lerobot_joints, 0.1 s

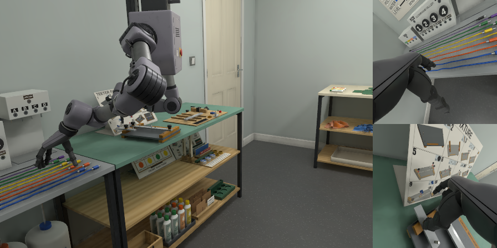R joints -14 3 117 -33 -95 73, 325 -385 102, 0 1 -100, 21 -98 -1, 53, tips 15 1 124, 25 94 126, 5 44 74, -11 40 66, -27 38 59. L joints -47 62 130 7 -43 56, 321 389 133, 0 0 -100, -100 0 0, 96, tips 15 12 123, 26 -105 124, 5 -106 125, -16 -106 122, -40 -102 103. Torso joints 638. Base. Camera -267 1375 541, 11 -96 -26, -99 -10 -4
{"right_j1.pos": -13.5, "right_j2.pos": 3.1, "right_j3.pos": 117.0, "right_j4.pos": -32.9, "right_j5.pos": -94.6, "right_j6.pos": 73.3, "right_grip.pos": 55, "right_thumb_x.pos": 14.9, "right_thumb_y.pos": 0.9, "right_thumb_z.pos": 124.3, "right_index_x.pos": 24.8, "right_index_y.pos": 94.0, "right_index_z.pos": 125.7, "right_middle_x.pos": 5.0, "right_middle_y.pos": 43.8, "right_middle_z.pos": 74.5, "right_ring_x.pos": -11.3, "right_ring_y.pos": 40.0, "right_ring_z.pos": 66.0, "right_little_x.pos": -27.2, "right_little_y.pos": 38.1, "right_little_z.pos": 58.9, "left_j1.pos": -47.4, "left_j2.pos": 61.7, "left_j3.pos": 130.4, "left_j4.pos": 7.2, "left_j5.pos": -43.2, "left_j6.pos": 56.3, "left_grip.pos": 100, "left_thumb_x.pos": 15.0, "left_thumb_y.pos": 12.0, "left_thumb_z.pos": 123.1, "left_index_x.pos": 25.9, "left_index_y.pos": -105.4, "left_index_z.pos": 124.4, "left_middle_x.pos": 5.0, "left_middle_y.pos": -106.2, "left_middle_z.pos": 125.3, "left_ring_x.pos": -16.1, "left_ring_y.pos": -106.3, "left_ring_z.pos": 121.7, "left_little_x.pos": -39.7, "left_little_y.pos": -102.0, "left_little_z.pos": 103.2, "t1.pos": 638.3, "forward.pos": 0.0, "left.pos": 0.0, "turn_left.pos": 0.0}

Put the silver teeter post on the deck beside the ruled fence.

{"right_j1.pos": -13.3, "right_j2.pos": 5.7, "right_j3.pos": 117.0, "right_j4.pos": -30.2, "right_j5.pos": -93.9, "right_j6.pos": 72.3, "right_grip.pos": 42, "right_thumb_x.pos": 14.9, "right_thumb_y.pos": 11.8, "right_thumb_z.pos": 124.3, "right_index_x.pos": 23.8, "right_index_y.pos": 86.1, "right_index_z.pos": 125.4, "right_middle_x.pos": 5.0, "right_middle_y.pos": 43.7, "right_middle_z.pos": 74.7, "right_ring_x.pos": -11.4, "right_ring_y.pos": 39.9, "right_ring_z.pos": 65.4, "right_little_x.pos": -27.4, "right_little_y.pos": 37.9, "right_little_z.pos": 58.5, "left_j1.pos": -47.7, "left_j2.pos": 62.0, "left_j3.pos": 130.3, "left_j4.pos": 6.9, "left_j5.pos": -43.0, "left_j6.pos": 56.9, "left_grip.pos": 100, "left_thumb_x.pos": 15.0, "left_thumb_y.pos": 12.0, "left_thumb_z.pos": 123.1, "left_index_x.pos": 25.9, "left_index_y.pos": -105.4, "left_index_z.pos": 124.4, "left_middle_x.pos": 5.0, "left_middle_y.pos": -106.2, "left_middle_z.pos": 125.3, "left_ring_x.pos": -16.1, "left_ring_y.pos": -106.3, "left_ring_z.pos": 121.7, "left_little_x.pos": -39.7, "left_little_y.pos": -102.0, "left_little_z.pos": 103.2, "t1.pos": 638.3, "forward.pos": 0.0, "left.pos": 0.0, "turn_left.pos": 0.0}
